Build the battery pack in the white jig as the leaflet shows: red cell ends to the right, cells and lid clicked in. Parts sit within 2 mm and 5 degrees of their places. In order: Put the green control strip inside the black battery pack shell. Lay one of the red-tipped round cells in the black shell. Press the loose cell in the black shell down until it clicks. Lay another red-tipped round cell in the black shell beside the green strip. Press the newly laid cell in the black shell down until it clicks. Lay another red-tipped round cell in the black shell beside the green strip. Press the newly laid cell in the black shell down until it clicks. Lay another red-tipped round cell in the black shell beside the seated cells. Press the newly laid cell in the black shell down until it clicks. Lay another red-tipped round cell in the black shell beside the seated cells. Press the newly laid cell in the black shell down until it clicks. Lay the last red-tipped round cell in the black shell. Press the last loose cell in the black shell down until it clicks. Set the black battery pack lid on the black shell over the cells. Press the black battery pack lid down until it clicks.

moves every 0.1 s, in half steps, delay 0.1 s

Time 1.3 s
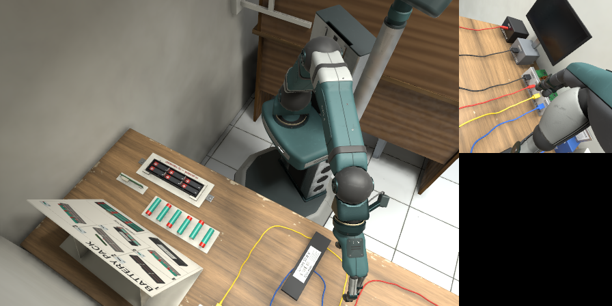C556 R562704300499600500505500400096t515488623i521606624m504606625e554645417

hold
Rm500498500
Ri498500500m500481499
Ri496500500m500456485
Ri495500500m501445462
Rm502459456
Ri498500500m502482469
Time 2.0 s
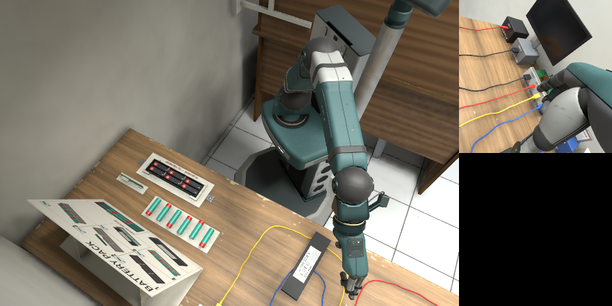C556 R562704300499600500505500400076t515488623i517605624m505553600e554645417

Rm501496487
Rm500499494
Rm500500495
R500498500
R500492500e500492500
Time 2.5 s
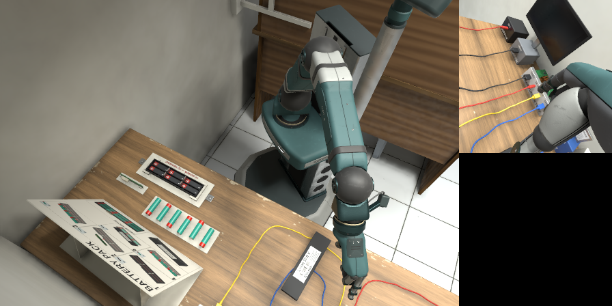C556 R562704300499600500505500400072t515488623i516605624m506544575e554645417

R500486500e500484500
R500478500e500478500
R500472500e500472500
R501466502e500464500
R501460502e500460500
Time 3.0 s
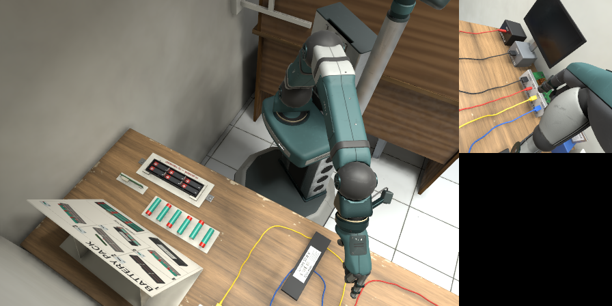C556 R562698299499600500505500400072t515488623i516605624m506544574e554641417

R500454500e500458500
R498448501e500458500
R498450501e500458500
R500454500e500458500
R500458500e500458500
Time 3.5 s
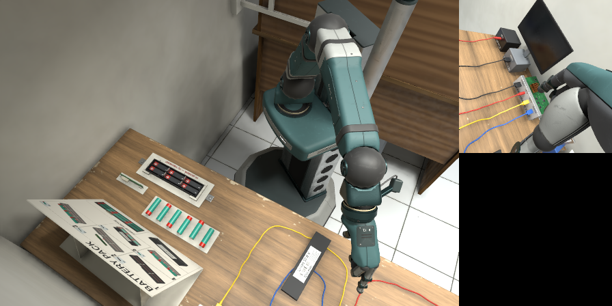C556 R562685300499600500505500400072t515488623i516605624m506544574e554630417

R500460500e500458500
R500458500e500458500
R500458500e500458500
R500456500e500458500
R500458500e500458500
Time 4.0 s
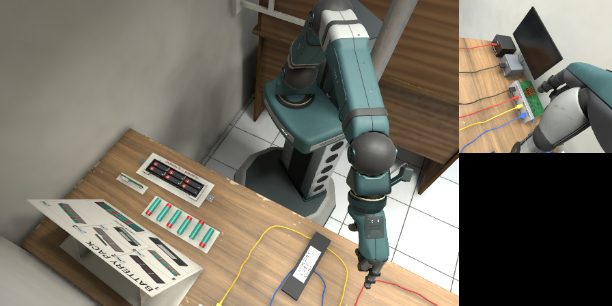C556 R562674300499600500505500400072t515488623i516605624m506544574e554618417

R500458500e500458500
R500458500e500458500
R500456500e500458500
R501458502e500458500
R501460502e500458500
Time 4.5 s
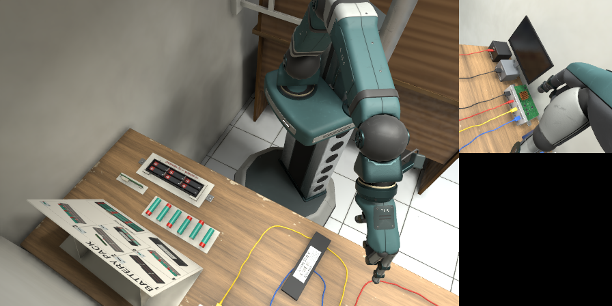C556 R562662299499600500505500400072t515488623i516605624m506544574e554607417

R500460500e500458500
R498458501e500458500
R498458501e500458500
R500456500e500458500
R500458500e500458500
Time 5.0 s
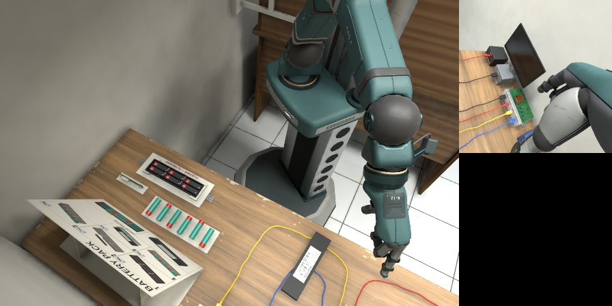C556 R562651300499600500505500400072t515488623i516605624m506544574e554595417

R500456500e500458500
R500458500e500458500
R500458500e500458500
R501458502e500458500
R501460502e500458500
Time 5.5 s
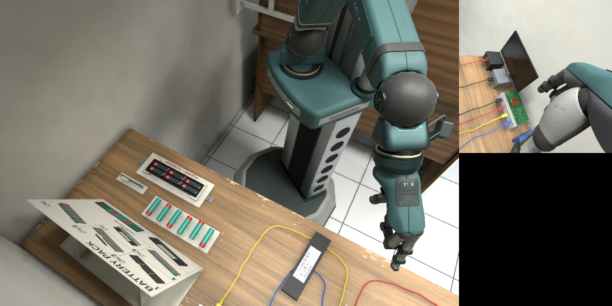C556 R562639299499600500505500400072t515488623i516605624m506544574e554584417

R500458500e500458500
R500458500e500458500
R498456501e500458500
R498456501e500458500
R500458500e500458500
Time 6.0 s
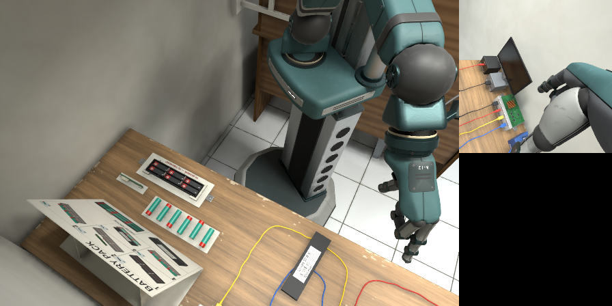C556 R562628300499600500505500400072t515488623i516605624m506544574e554572417

R500460500e500458500
R500458500e500458500
R500458500e500458500
R501460502e500458500
R501466502e500458500
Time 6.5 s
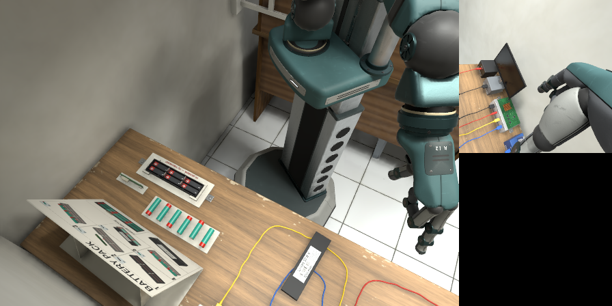C556 R562617299499600500505500400072t515488623i516605624m506544574e554561417

R500474500e500462500
R500482500e500474500
R498488501e500488500
hold
hold
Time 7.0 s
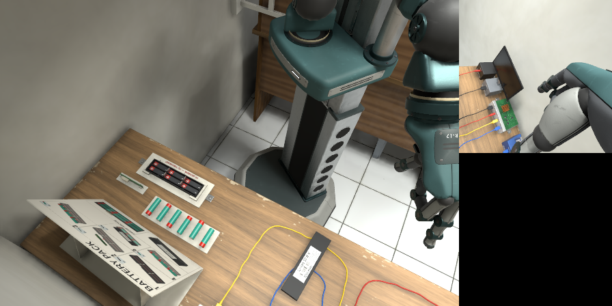C556 R562611300499600500505500400072t515488623i516605624m506544574e554553417

hold
R489506504501500502500t500511501i499489501
R473516508500500504500
R446530516498500507500t500514501i500487501
R422544525500500511500t500512500i500487500
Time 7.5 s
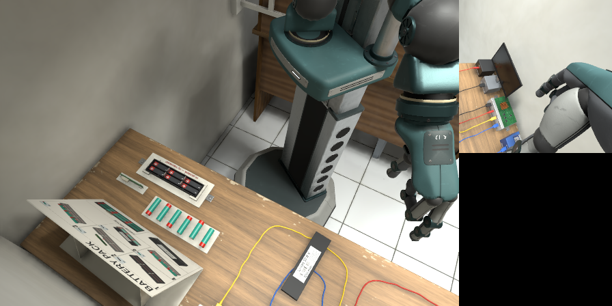C556 R558614301497600500505500400057t515498624i515595625m506544574e553553417

R404558535500500513500t500513500i500487500
R394568541499500515500t500512500i500488500
R391570547500500517500t500512500i500488500
R390570554502500516500t500510500i500488500
R394572559503500518500t500509500i500488500
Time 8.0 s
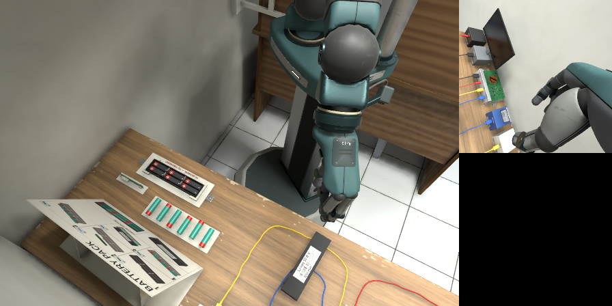C556 R532631311485599499505500400029t515516625i515575625m506544574e548550422

R395572562504498518500t500509500i500495500
R399574567504500518500t500505500i500498500
R402574570504500518500t500504499i500494499
R406576575506500517500t500504500i500497500
R410576580506500517500t500506499i501494499
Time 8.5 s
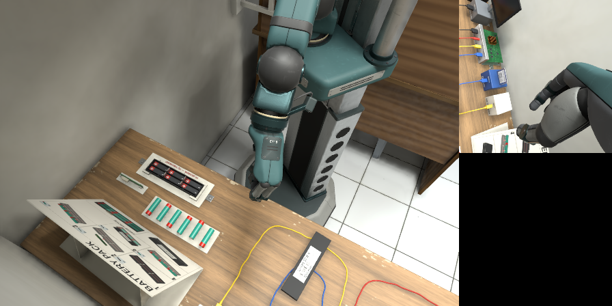C556 R505651328469595502505504400014t515526624i515565625m506544574e542550425

R414578585507498519500t500502500i500501500
R417578588507498519500
R423580592508500516500
R428580595510500515500
R436582598511500517500
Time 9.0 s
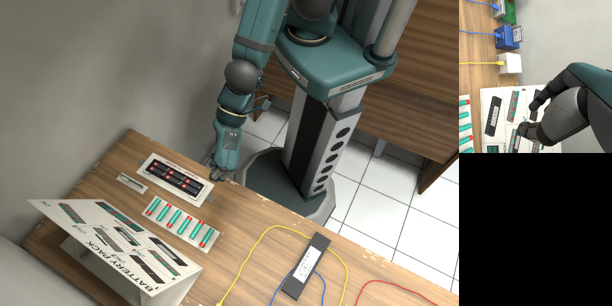C556 R484672351455589508505512401011t515529624i515565625m506544574e533552423

R441582601511500517500
R445584604513500517500
R451584604513500517500
R458586605513500517500
R465586607514500516500
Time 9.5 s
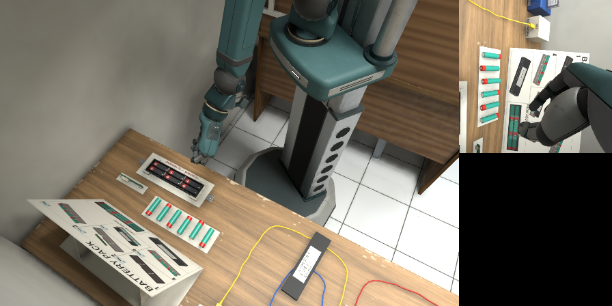C556 R469694378442580516503522402011t515529624i515565625m506544574e518560419

R473578600514500514500
R479568587512500510500
R487550562509500507500
R493530539506500504500
R497514520503500503500
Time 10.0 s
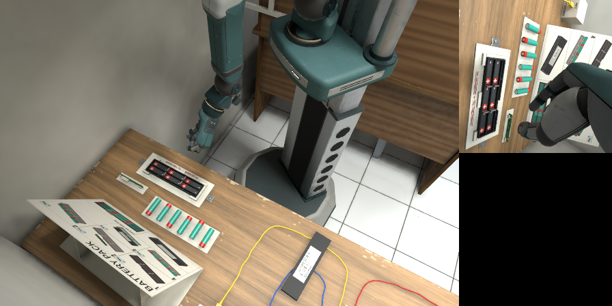C556 R464712399435572524501532405011t515529624i515565625m506544574e500573416

hold
hold
R498498501
hold
B502500505
B504500514
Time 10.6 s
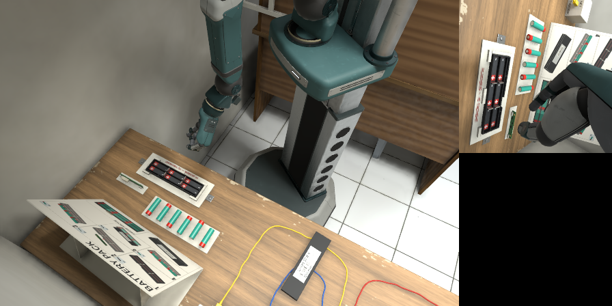C556 R463713401434571524500533406011t515529624i515565625m506544574e498575417

B507500526
B511500536
R501500497 B514501545
B516501553
B518501560
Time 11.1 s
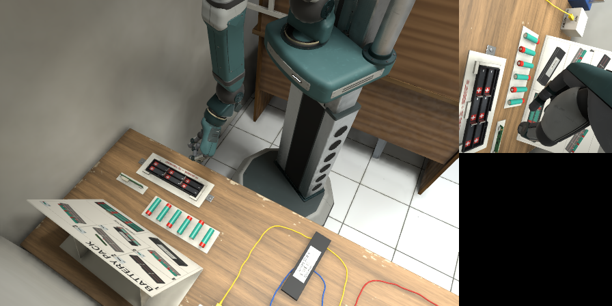C556 R466712388432571517510533406011t515529624i515565625m506544574e499575408

B520501566
B522501573
B523502577
B523502579
R502500499 B524502580
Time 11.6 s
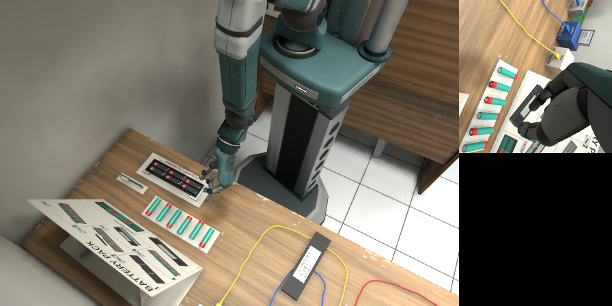C556 R479713359430571499534533412011t515529624i515565625m506544574e506575387

B524502579
B524502578
B523502575
B522502571
B520502566
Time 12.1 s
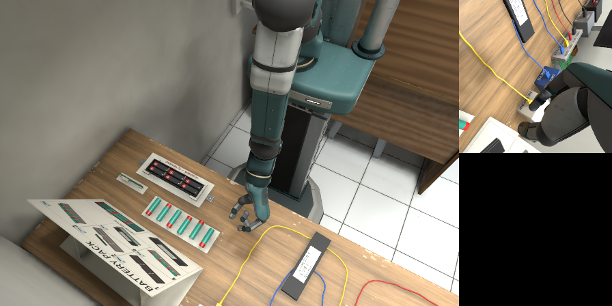C556 R502713331433571479559533426011t515529624i515565625m506544574e520575365

B518501559
B515501551
B513501543
B510501534
R498500501 B507501524
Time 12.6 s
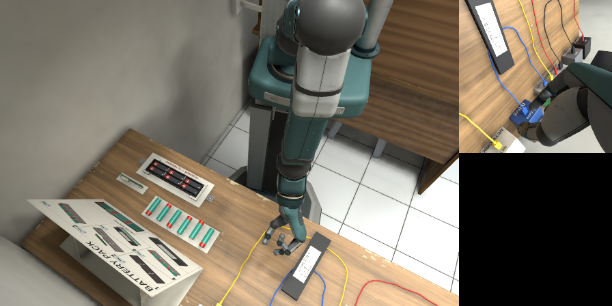C556 R523713316439571465573533440011t515529624i515565625m506544574e533575353

B504501514
hold
hold
hold
hold
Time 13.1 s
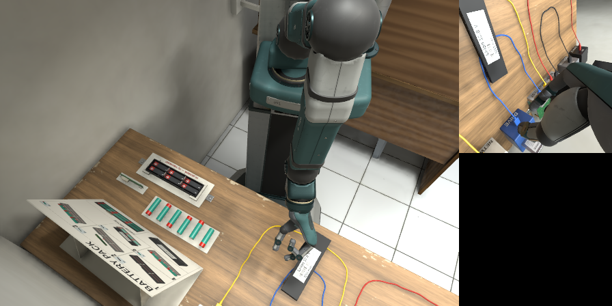C556 R528713313441571462576533443011t515529624i515565625m506544574e536575351

R485498501501502502500 B500500500
R468498501503506501500
R439500503505514502500
R412502509508518504500
R389506518508524504500
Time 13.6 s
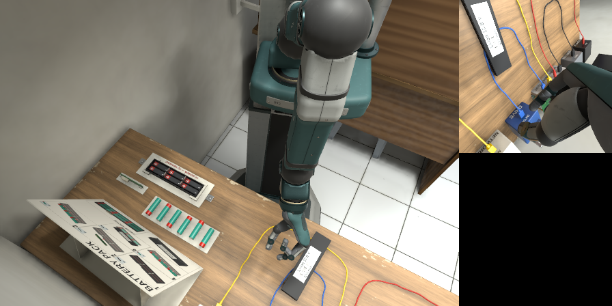C556 R521713314438571467572535440011t515529624i515565625m506544574e532575351

R376510527510526505500
R370512535512526504500
R369510544511528502500
R373512555511528502500
R376512563511526502500
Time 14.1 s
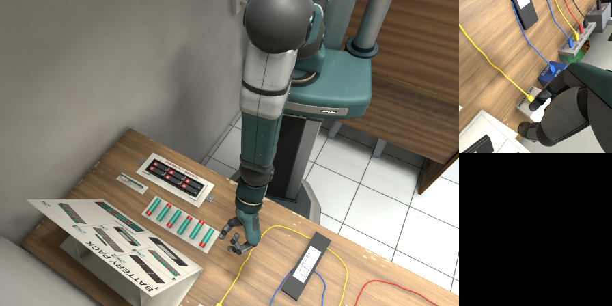C556 R490715321431571489556543429011t515529624i515565625m506544574e512576356

R381514570511526500500
R386514578511526500500
R392516587510526498500
R396516594512526498500
R403518600511526496500
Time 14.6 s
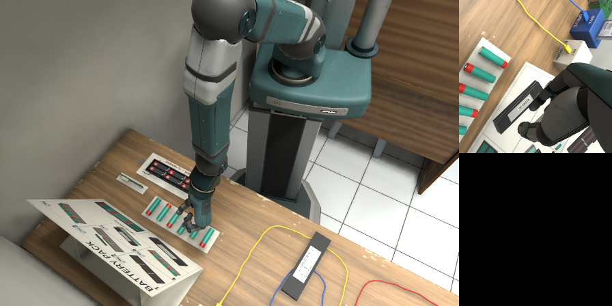C556 R460719341431571513538550422011t515529624i515565625m506544574e493578365

R409520606509526497500
R418520612509526497500
R427522613509524495500
R440526608507522495500
R452526595505518496500
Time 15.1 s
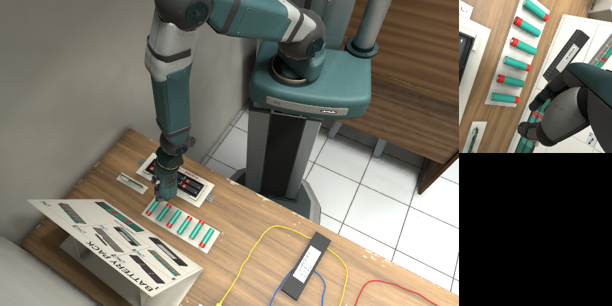C556 R437725368440572535521556420011t515529624i515565625m506544574e476583381

R469524567505512496500
R485522540503508497500
R492512518
hold
hold
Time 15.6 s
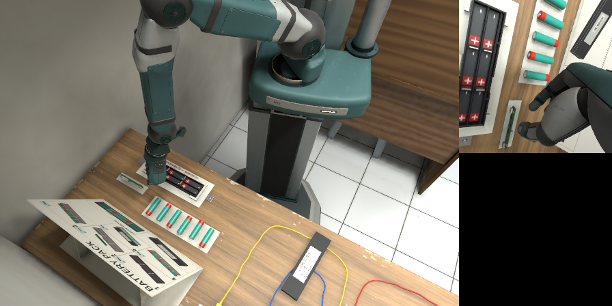C556 R430730383446572543515558420011t515529624i515565625m506544574e469588389

hold
R494504502497506503500
R486510503492514507500
R476518505483526513500
R465522504477536517500
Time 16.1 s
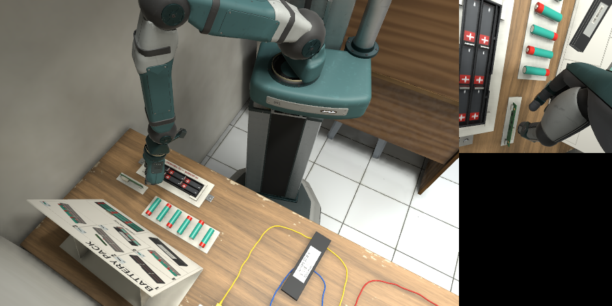C556 R428732384447572544506555417011t515529624i515565625m506544574e468589390

R460526506473540520500
R459528509470542522500
R459528509467542521500
R459528509467540521500
R459528509467536521500
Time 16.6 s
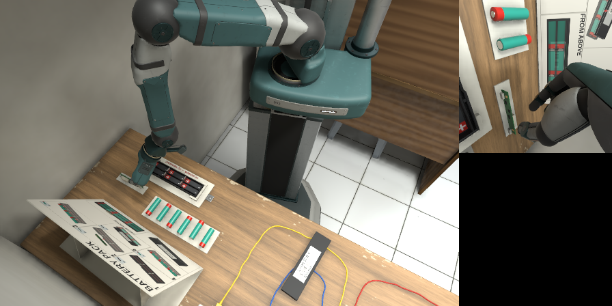C556 R417739386451575544465529411011t515529624i515565625m506544574e461600393

R463526509466532519500
R473518508474524516500
R484512504483514511500
R492506503491508505500
hold
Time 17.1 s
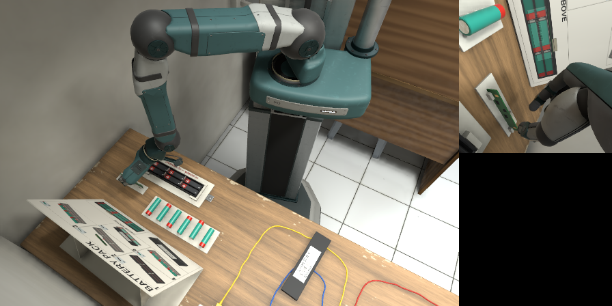C556 R409744388450578537443502418011t515529624i515565625m506544574e457612395

R500500500
hold
R502502499
R502516499
R499528498502500499500
R499532498
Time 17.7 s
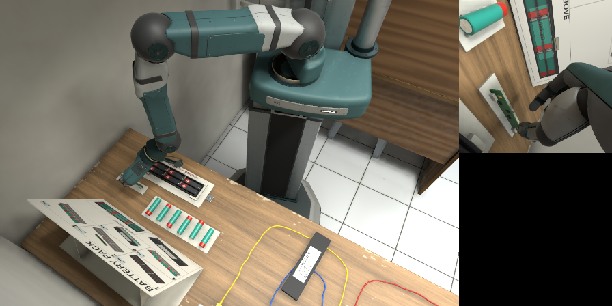C556 R409747388450578537442502418011t515529624i515565625m506544574e457614396

R500532500t500504500i500496500
R500524500500500500500
R502516499
Rt500503499i500497499
R500502500t500499500i500501500
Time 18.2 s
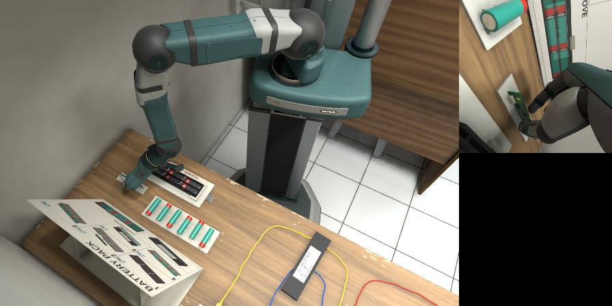C556 R409753388450578537443503418005t515532624i516562625m506544574e456621395

Rt500502499i500497499m500500499
Rt500502501i500498501m500500501
Rm500500501
Rt499502501i500497501
Rt500504500i501495500
Rt500505500i501494500
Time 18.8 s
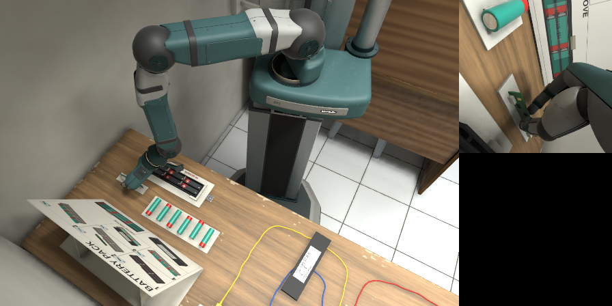C556 R409753388450578537443503418001t515535625i516559626m506544575e456621395

Rt500505500i501494500
Rt500505500
Rt500503499i500496499m500500499
Rt501506497i501493497m500500497
Rt501510495i502489495
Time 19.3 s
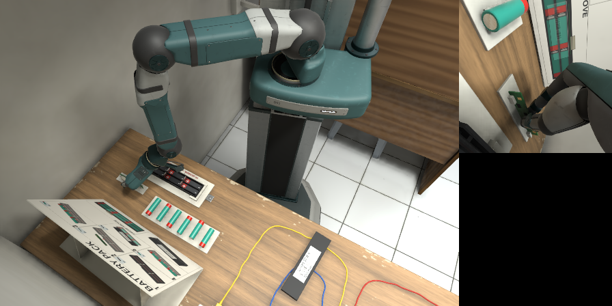C556 R409753388450578537443503418000t515539625i516553626m506544575e456621395

Rt501510496i502490496m500500497
Rt501511497m500500497
Rt501510497m500500497
Rm500500497
hold
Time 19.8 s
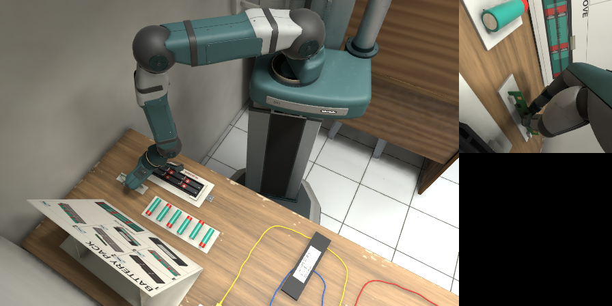C556 R409753388450578537443503418000t515540624i517552625m506544570e456621395

R500496500m500500497
R500490500
R500482500m500500497
R506476500
R532470499497500503500m500500497
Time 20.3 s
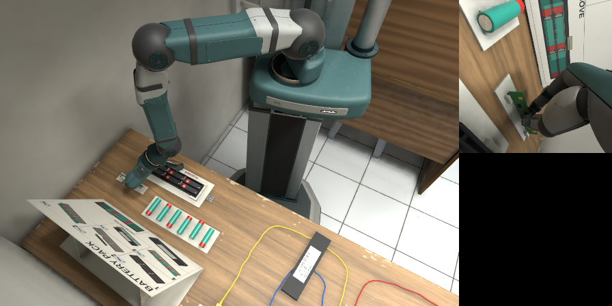C556 R409751388450578537443503418000t515540624i517552625m506544566e456619395

R563468498492500507500
R594480495487500511500
R611494495484500514500
R610504498486500514500
R596508499487498511500
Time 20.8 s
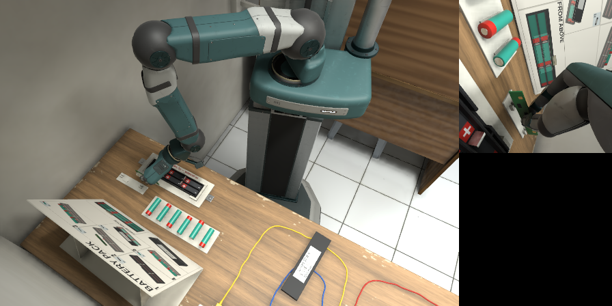C556 R428745387445578531443491419000t515540624i517552625m506544563e457617392

R568508498490498508500
R540506500
R519504499
R506502500498500501500
R502502499
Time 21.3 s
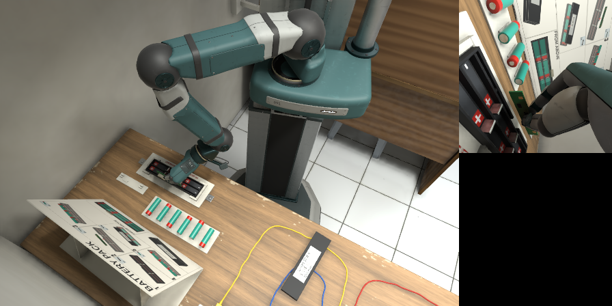C556 R444747386440576524444482419000t515540624i517552625m506544563e458627388

hold
hold
R499508503502498499500
R500516504504498499500
R501514504504498499500
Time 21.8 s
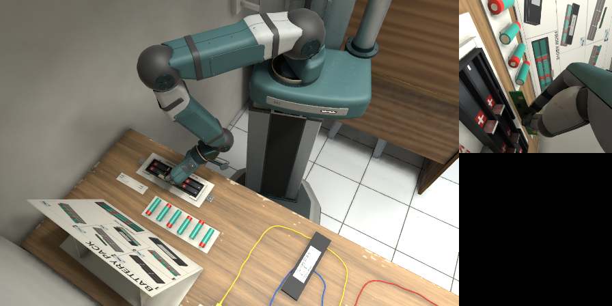C556 R444747386440576524444482419000t515540624i517552625m506544563e458628388

R500510500
R499506498
R499504498
R499506498
R500508500
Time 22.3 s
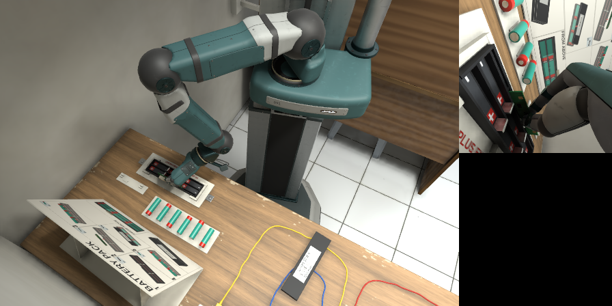C556 R444750387440576525445484418000t515540624i517552625m506544563e458630388

R504506499
R506502498
R504500499499500496500t503509497m500501500
R498498501499502492500
hold
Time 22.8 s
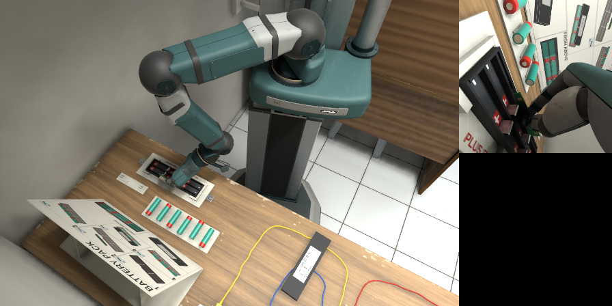C556 R444751386441577525445484418000t515540624i517552625m506544563e458631388

hold
hold
R500502500
Rt502507498i501492497
Rt500502499i500497499
